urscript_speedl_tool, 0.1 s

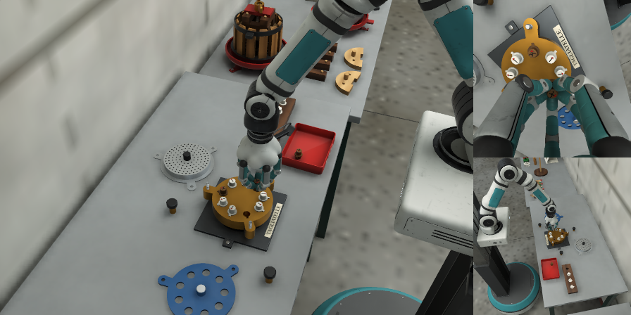R 63 864 814, -1 100 0, -26 0 -97, 11, tips 0 -14 146, 14 -4 146, 8 11 145, -8 11 146, -13 -4 146. Base. Camera 1010, 1 69 72, 100 -2 0

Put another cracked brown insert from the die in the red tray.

speedl(in_tool([0.084, -0.245, -0.008, 0.00, 0.00, 0.00]), a=5)
rq_move(255)
set_thumb([0.000, 0.000, 0.000])
set_index([0.000, 0.000, 0.000])
set_middle([0.000, 0.000, 0.000])
set_ring([0.000, 0.000, 0.000])
set_little([0.000, 0.000, 0.000])
set_base([0.000, 0.000, 0.00])
